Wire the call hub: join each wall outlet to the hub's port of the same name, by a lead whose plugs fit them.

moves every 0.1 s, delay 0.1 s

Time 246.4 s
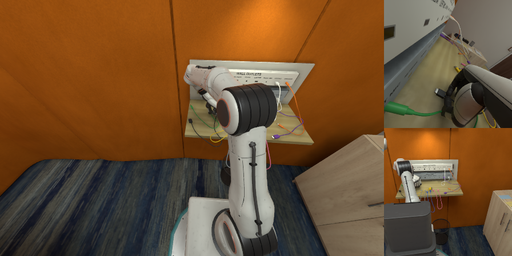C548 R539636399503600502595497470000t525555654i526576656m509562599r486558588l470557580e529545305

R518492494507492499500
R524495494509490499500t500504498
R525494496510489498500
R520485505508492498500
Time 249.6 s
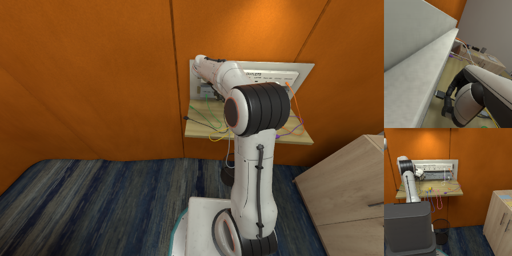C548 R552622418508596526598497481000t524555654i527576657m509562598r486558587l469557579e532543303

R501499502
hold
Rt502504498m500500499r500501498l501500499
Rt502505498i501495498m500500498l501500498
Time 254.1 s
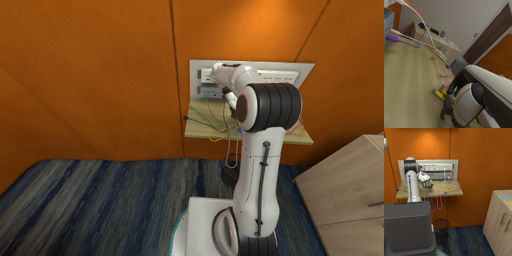C548 R571631381512599493571487431004t524549655i525585656m509562605r486557594l470556584e539544305

hold
R505500502501501501500t500497500i500502500
R513501507503502503500
R519502511504503504500t500498500
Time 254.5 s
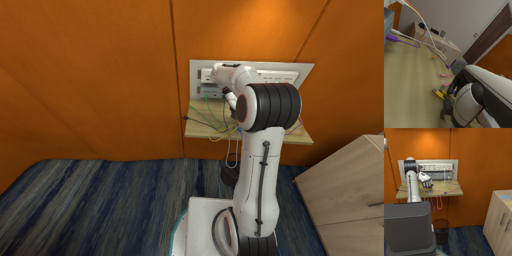C548 R571631382511599493571487431005t524548655i525586656m509562605r486557594l470556584e539544305

R519503511504503504500
R516504509503502503500
R509506505
R505508502500501501500
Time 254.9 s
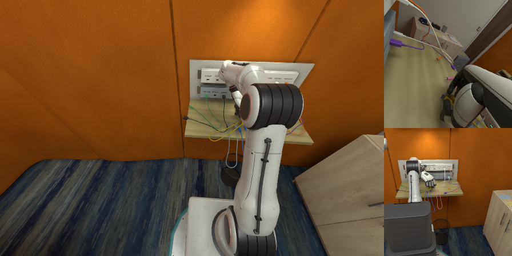C548 R578633387506600499569495428007t524546655i525587657m509562605r486557594l470556584e543546307

R503509501
R502507500t500506500i500495500
R501503499
Ri500495500
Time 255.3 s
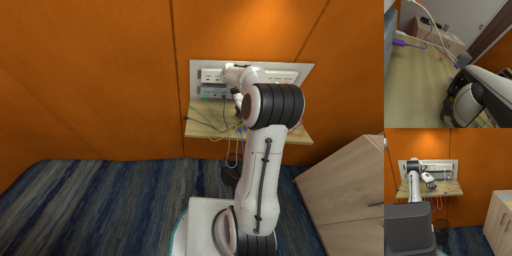C548 R580636388507600502570497428005t524548654i525586657m509562605r486557594l470556584e543545307

Rt500502500i501495500
R501500500499501501500t500499499i500499499r500500499
R500500500500500500500m500500497r500500496l500500497
R500500498t501502499i500498499m500500495l500500496
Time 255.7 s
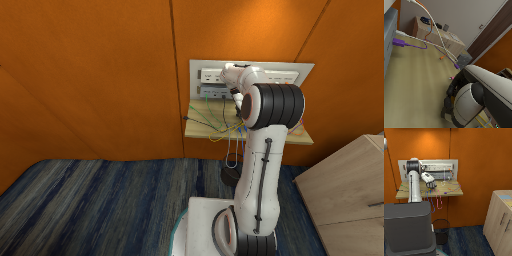C548 R580636388507600502569497428000t524551654i526581657m509562605r486557594l470556584e543545307

R500499499r500500496
Rm500500496r500501497l501501497
Rt501505498i501495498m500500497r500501497
Rt501508497i502492496m500500496r500501496l501501497
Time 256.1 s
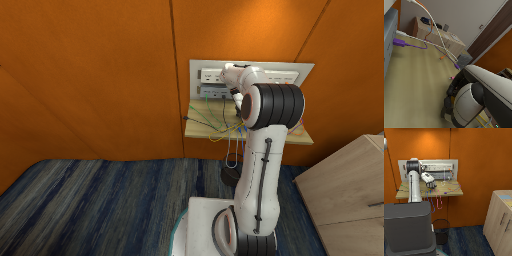C548 R580636388507600502569497428000t525551654i526581656m509562599r486557588l470556580e543546307

R500498499501497499500t501508497m500500496r500501496l500501497
R499495499504492497500t501508497m500500496r499501496l500501497
R498493501505488497500m500500496r499501496l500501497
R497495504504486498500t501508497i501492497m500501496l500501497
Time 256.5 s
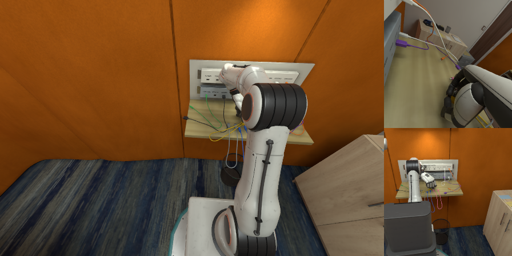C548 R580636388509600505573497432000t525552654i527580656m509562594r486559584l470558576e542544304

R496498508503485498500r500501497
R495498509503484498500m500502498r500502498
R495498508503484499500
R496499508503484499500
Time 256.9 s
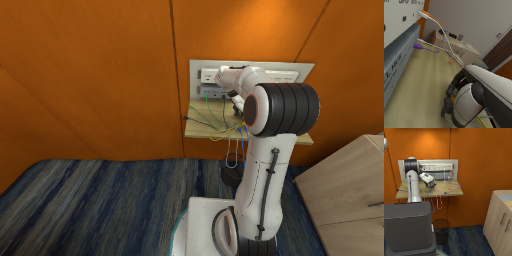C548 R578635392510599511585497447000t524552654i526580657m509563590r486559580l469559573e541540298

R496500508502485499500
R497501507501488499500
R499502507501489500500
R500503507500490501500
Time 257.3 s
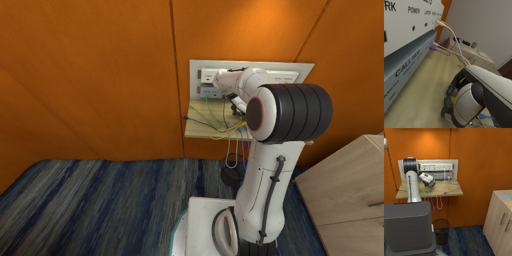C548 R576635396508598516595497470000t524552654i526580657m509564589r486561580l469559573e540538293

R500502504499493500500
R500501501500497500500
hold
hold
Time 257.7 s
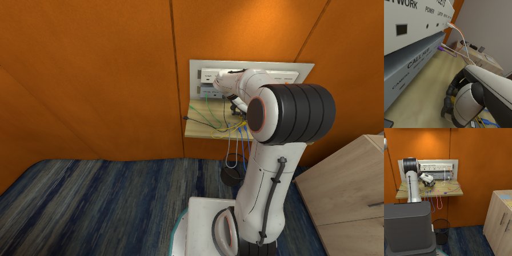C548 R576636399506599516598497480000t524552654i526580657m509564589r486561580l469559573e540538292

hold
Rt501504498i501496498
Rt500499500i500499500
Ri500501500
Rt500499500i500502500
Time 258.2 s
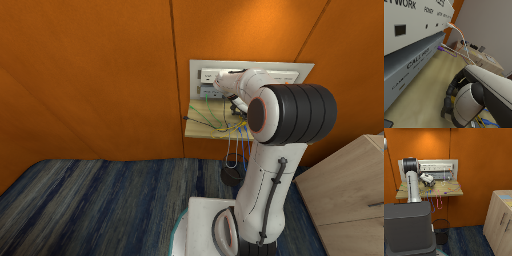C548 R576636399506599516598498480000t524551654i527580657m509564589r486561580l469559573e540538292

R500499499t500498500i500502500
Rt500497500i500502500
Rt500494500i499506499m500498506r500499502l500499502
Rt500496500i499505499m500497510r500497509l501497508
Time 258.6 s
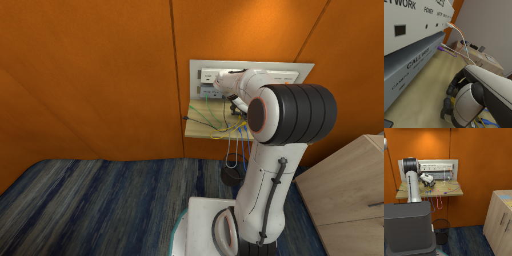C548 R576636399506599516598498480003t524549654i526583657m509564589r486561580l469559573e540538292

Ri499503500m499498511l500499506
Rm499500508r500499504l500499503
Rm500500505r500500503l500500502
Rm500500503r500500503l501500502
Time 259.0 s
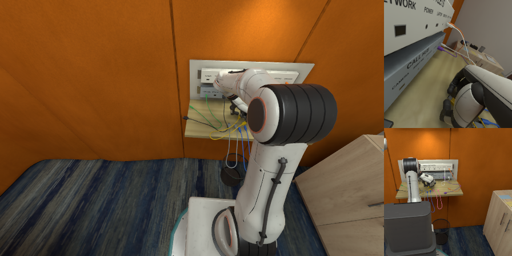C548 R576636399506599516598498480008t524545654i525588657m509561602r486558588l469557579e540538292

R500496498l501500502
R500491497m500501501r500500503l501500502
R500489494499500500500t500501500r500500503l501499503
R499490488497502501500t500503500i500497499m500500499r500500501l501499501
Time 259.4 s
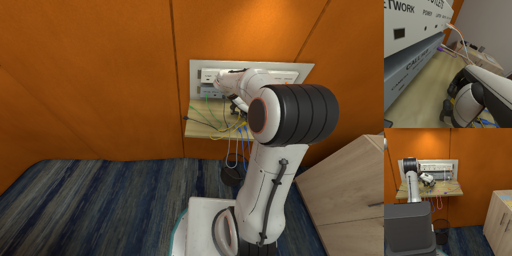C548 R576635398506599516598498480009t524545654i525588657m509561605r486557592l469556582e540537291

R498493481495504501500t500502501i500498500m500500501r500500501l500499502
R497494476493506501500t500501500i500498499m500500501l500500501
R496496474493506502500t501504498i501495498m500500498r500500497l500501498
R497497478493505502500t500500499i500499500m500500501r500499500l501500500
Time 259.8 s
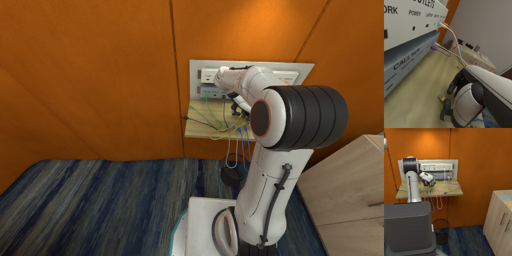C548 R575632392505599511597497477006t524547655i525586657m509562605r486557593l470555584e540536289

R499498485495503501500t500503499i500497499m500500499r500500499l501500499
R500499493t499499501i499501501m500500502r500500502l500500502
R500499497499501500500t500501500i500498499m500501500r500501500l500501500
Rt500499501i500501501m500500501r500500501l500500501
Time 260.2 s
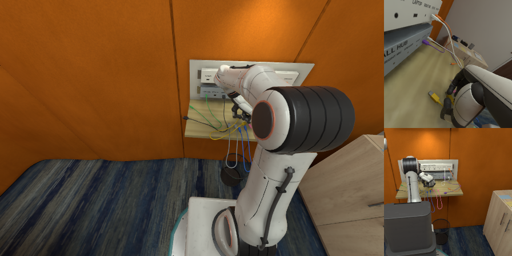C548 R574631384503600503596498471002t524550653i526584656m509561604r486557593l470556584e540536287

hold
R498502502500503500500
R493507507500508500500
R491510508500510500500
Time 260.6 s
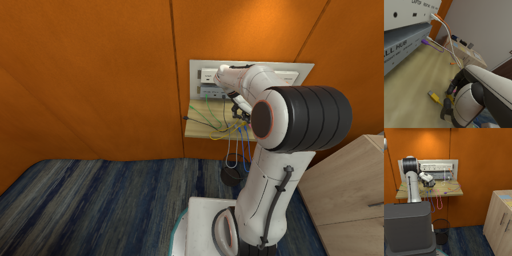C548 R573631384504600503595497469003t524549654i526585657m509561605r486557594l470556585e540536289

R494510506500508500500
R497508503500505500500
R498508501
R499506499
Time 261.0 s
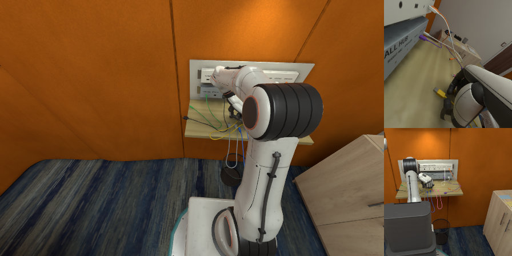C548 R570635387504600502591497458003t524549654i526585656m509561605r486557594l470556585e539540296

R500503498500500501500
hold
Ri499501501
Rt500505500i500496500
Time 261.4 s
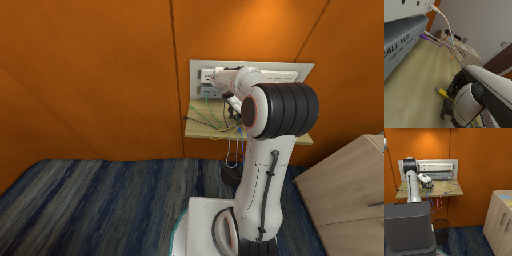C548 R570636387505600501590496458003t524549654i526584656m509561605r486557594l470556585e539540297

hold
R500503498i500495500
Rt500503500i500496500
Ri500496501
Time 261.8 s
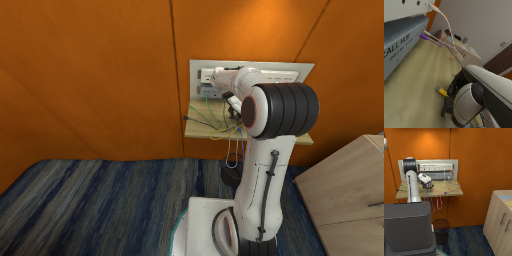C548 R570636387504600501591496458000t524553654i526580656m509561605r486557594l470556585e539540297

Rt500498500i500501500
Rt500502499i500497499m500501499r500500499l500500499
Rt501506497i501494497m500500496r500500496l501500496
Rt501508497i502492497m500500495
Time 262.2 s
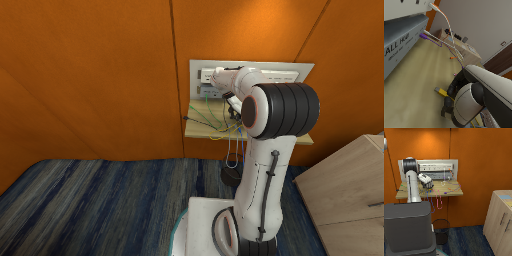C548 R570636387504600502590497457000t525554654i526579656m509561605r486557594l470556585e539540297

Rm500500495r500500496l501501496
Ri501493497m500500495r500500496l501501496
Rm500500496r500500496
Rm500500496r500501496l500501497
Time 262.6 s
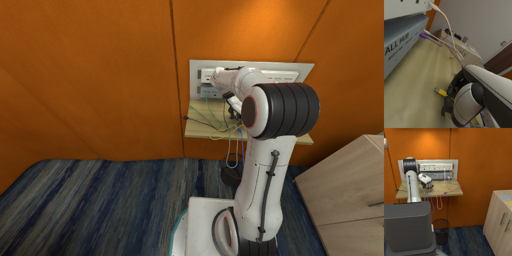C548 R570637387504600502590497457000t525555653i527577655m509562598r486557588l470557579e539540297

Rm500500496r499501496l500501497
Rm500500496r499501496l500501497
Rt501507497m500501496r499501497l500501497
hold
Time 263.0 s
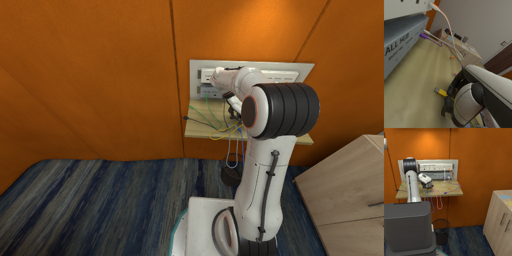C548 R570637387504600502590497457000t525555653i526577655m510562593r486558583l470558575e539540297

R500497498m500502498r500502498l500501498
R500491497
R500484496501498500500
R498478495503494499500t501508497r499502499
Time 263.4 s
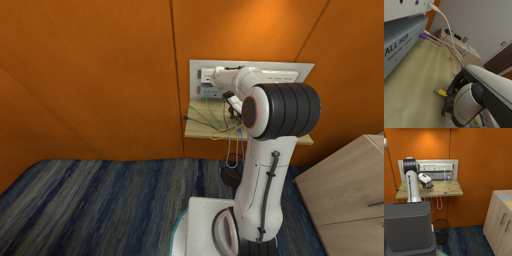C548 R570635387504600501590497457000t525555653i526577655m510564589r486559580l469559572e539540296

R496474493505489499500
R493469492507486498500
R491468493508485498500
R487469494508484498500
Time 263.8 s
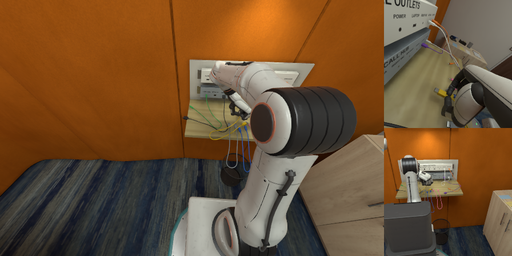C548 R569626385504600507595498468000t525556654i526577656m510564589r485561579l469559572e539535283

R479472495506488499500
R467473497
R459479502
R455488510
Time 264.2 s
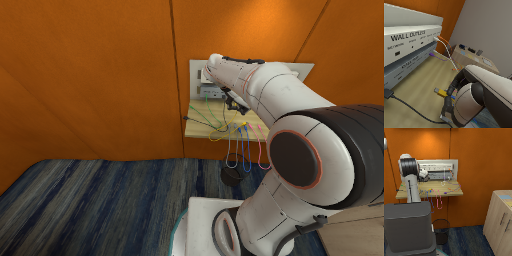C548 R558611384504598519599498488000t525556654i526577656m510564589r485561579l469559572e539532270

R458501519
R465515528
R475525533
R485530534
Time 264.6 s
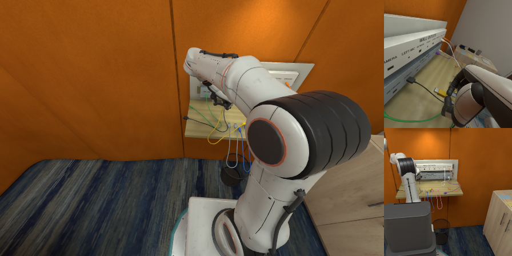C548 R541611392505598518599497487000t525556654i526577656m510564589r485561579l469559572e534534281

R493528531
R499522525
R502514516
hold
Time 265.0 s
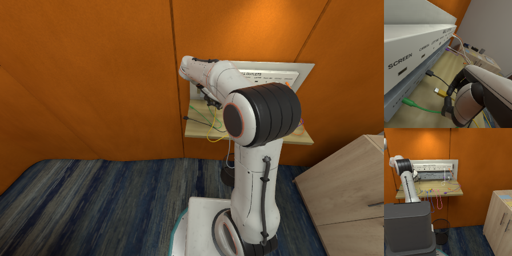C548 R536621403505598517599497487000t525556654i526577656m510564589r485561579l469559572e529540295

hold
hold
R501500508501501499500
R502500517502502498500
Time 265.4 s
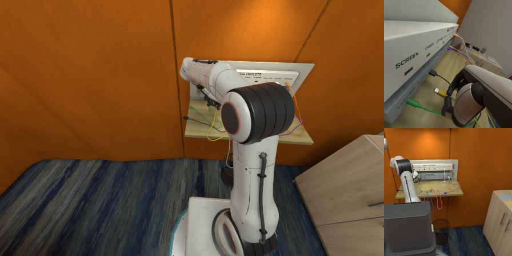C548 R536624406504598518599498487000t525556654i526577656m510564589r485561579l469559572e529540296

R502500519502503498500
R502499516502503499500
R501499511501501499500
R502499507
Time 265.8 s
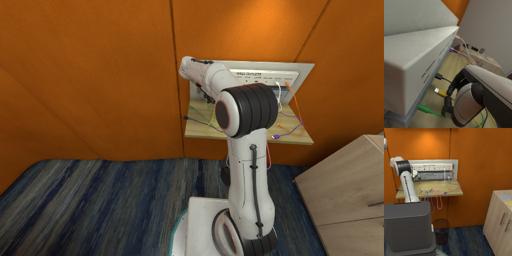C548 R537624414508598520598496483000t524556654i526577656m510564589r485561579l469559572e527545304

R501499506
R501499506
R501499504
R502499503501500500500
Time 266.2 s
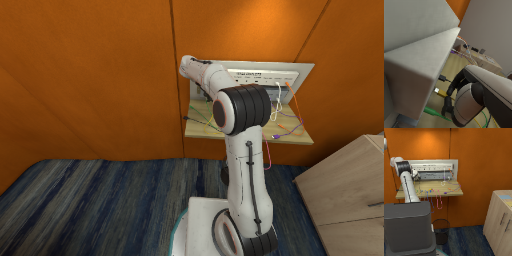C548 R537624417508598520598495483000t524556654i526577656m510564589r485561579l469559572e527547306

R501497501504500500500
R501495500507500500500
R500495501
R501498502
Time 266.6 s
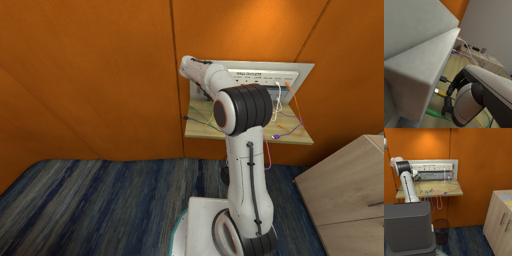C548 R538623419508596525598496483000t524556654i526577656m510564589r485561579l469559572e527545305

hold
hold
hold
R501498502t502512494i502488494l501500501
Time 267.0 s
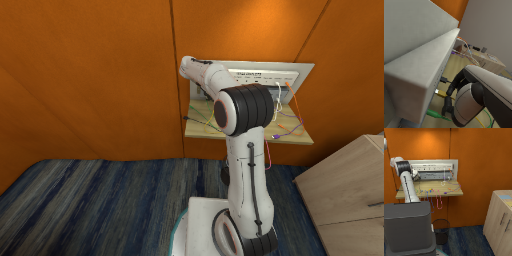C548 R538623419509596526598496483000t524556654i526577656m510564589r485561579l469559572e527545305

R501498504t503516492i503484491
R501499505t503517492
R501499505i503483490
R501498507t502516491
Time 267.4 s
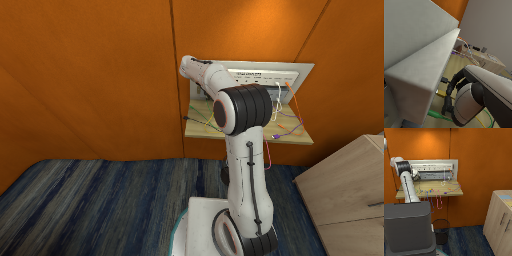C548 R538623420509596526598496483000t525557654i529577656m510564589r485561580l469559572e527546306

R501498507t502513493i501485492
R501499507t503511495i502487494m500500501r500500501
R501499508t502508496i500490495m500499502r500499502l501499502
R501499511t501507496m500499503r500499502
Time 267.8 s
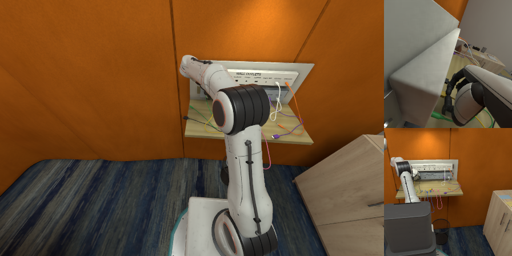C548 R538623422508596526598496482000t524558654i528577657m510564590r485561580l469559573e527547308

R502500510t503506497i502491496m500499503r500499502l501499502
R502499511t502503499i501494498m499499504r500499503l501499503
Rt502501500i501495499m499499505r500499504l501499503
R502500510500499499500m500500505r500499504l501499503
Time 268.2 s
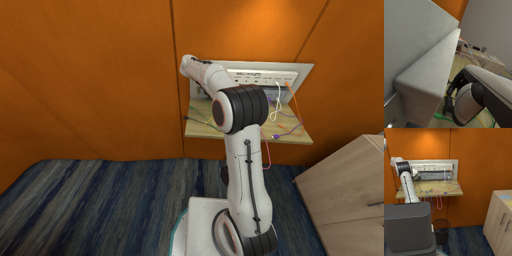C548 R538623423508596526598496482000t523558653i526578656m509562593r486559583l469558575e527547309

R502500510m500500504l501499503
R502500509r500499502
R501499504t502499500i501497499m500500503r500499502l500500502
R501499499t502494501i500502500m500500503r500500503l500500502
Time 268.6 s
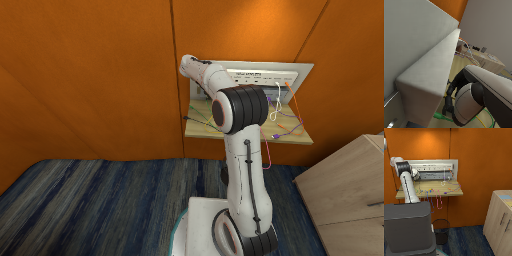C548 R538623423509596527598496482000t523558654i526578657m509562599r486558588l470556579e527547308

R501500497t501492501i499506499m500499505r500500503l500500502
R500500497t501492501m500500503r500500503l500500502
Rt501494501i499504500m500500503r500500503l500500502
R500499498t501494501m500501502r500499502l501500502
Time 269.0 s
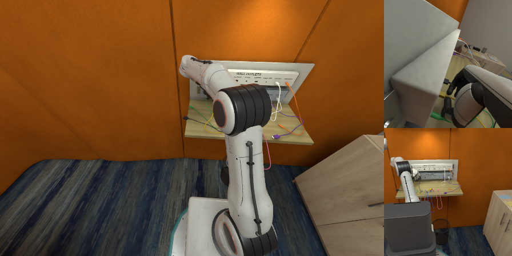C548 R538623421509596527598496483000t524552654i525584656m509561603r486558591l469556582e527546306

R500496496r500499502
R499491494t500495501l501499501
R500487492t500499500
R500485490500499500500t499502500
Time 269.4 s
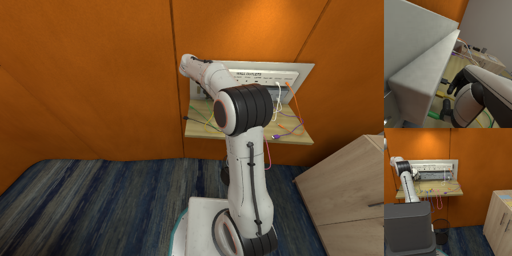C548 R537621420509596526598496483006t525546655i525585657m509562605r486557594l470556584e527545305

R497488485499493499500
R493492479497486499500t500502500
R491493476497483499500
R491493477497482498500
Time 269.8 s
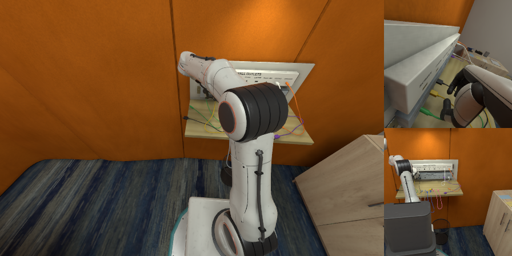C548 R536616414507596526600495494004t524548655i525585657m509562605r486557594l470555584e529541296

R490494479497483498500
R488496480497483499500
R487498482497482499500
R487500484497482499500
